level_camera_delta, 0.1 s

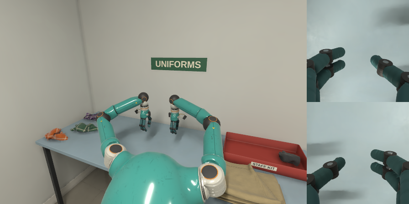R 145 582 1089, 5 100 6, -45 8 -89, 40, tips 0 -29 146, 12 28 146, -12 28 146. L -63 563 1108, 6 100 7, 52 -9 85, 40, tips 0 29 146, 12 -28 147, -12 -28 147. Base. Camera 735, -1 32 95, 100 3 0

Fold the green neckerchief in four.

R500500500500500500501t500500499i500500500m500500500 L500500500500500500499t500500500i500500500m500499500 B504533505
